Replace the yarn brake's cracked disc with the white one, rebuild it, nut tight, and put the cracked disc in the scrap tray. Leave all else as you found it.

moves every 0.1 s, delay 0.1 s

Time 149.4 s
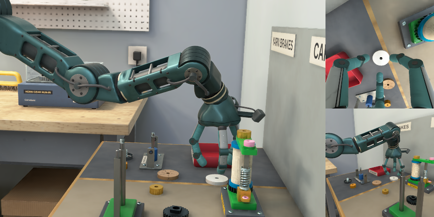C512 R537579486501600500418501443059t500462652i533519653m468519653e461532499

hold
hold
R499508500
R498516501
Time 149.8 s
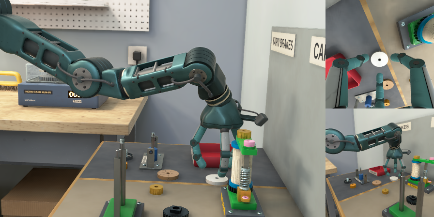C512 R537580486500600500418500443060t500462652i533519653m467519653e461533499

R498518501
R499514501
R500508501
hold
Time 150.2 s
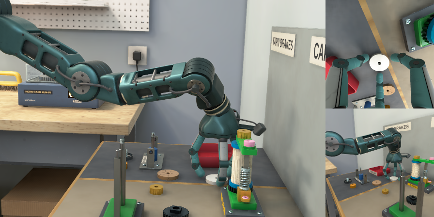C512 R536586487500600500418500443060t500462652i533519653m467519653e460535499

hold
Rt500502500i497499500m503499500
Rt500505500i496497500m504497500
hold
Rt500505500i496497500m504497500
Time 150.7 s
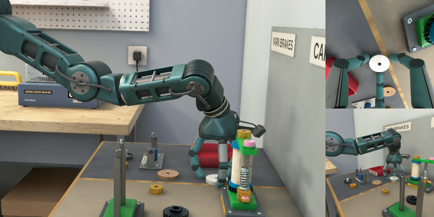C512 R536586487500600500418500443055t500465652i531518652m469518652e460534499

R500501500t500505500i496497500m504497500
Rt500505500i496497500m504497500
Rt500499500i499500500m501499500
Rt500506498i492495497m508495497
Rt500512496i484491494m516491494
Rt500518493i478488490m521488490
Rm520488491
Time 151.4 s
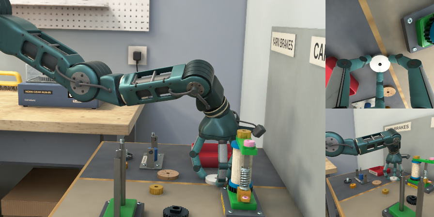C512 R536586487500600500418500443046t500470652i527516652m473516652e460535499

Ri480488491
Rt500516494
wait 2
R500499500
R500493500e499493500
R500485500e499485500
R500477500e500478500
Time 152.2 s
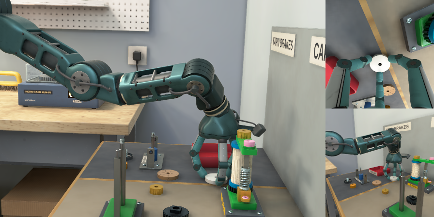C512 R536583487500600500418500443046t500470652i527516652m473516652e460532499

R500472500e500477500
R500473500e500478500
R500475500e500479500
R500479500e500479500
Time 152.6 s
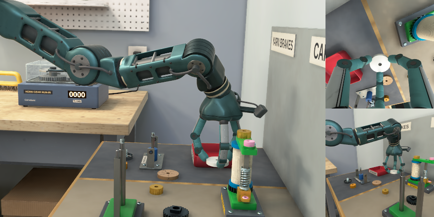C512 R536573487500600500418500443046t500470652i527516652m473516652e460523499

R500480500e500479500
R500480500e500479500
R500479500e500480500
R500481500e500481500
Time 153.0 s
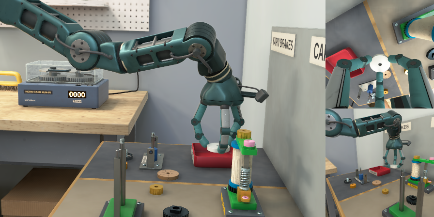C512 R536564487500600500418500443046t500470652i527516652m473516652e460514499

R500482501e499481500
R500486501e499481500
Re499487500
hold
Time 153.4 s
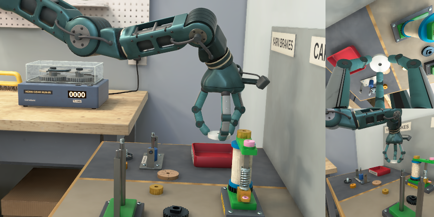C512 R536559487500600500418500443046t500470652i527516652m473516652e460507499

R499500500
hold
hold
R493499506500498500500
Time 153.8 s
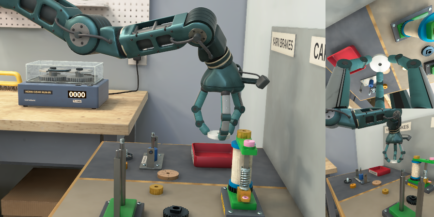C512 R536559487500600500418500443046t500470652i527516652m473516652e460507499

R485499513500496500500
R473501522500493500500
R465501528500491500500
R460502532500489500500
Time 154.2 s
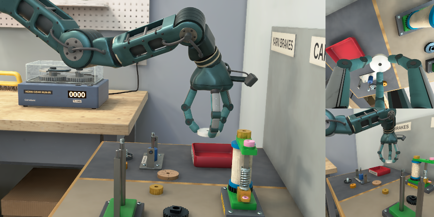C512 R527559494500600500423500436046t500470652i527516652m473516652e453520504

R460501533500487500500
R460503533501487501500
R460504533501487501500
R461505532500488501500
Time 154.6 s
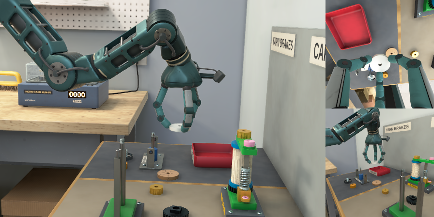C512 R510560508501600500435501424046t500470652i527516652m473516652e442533510

R463507531500489501500
R472508524500492501500
R482509515501495501500
R492506506
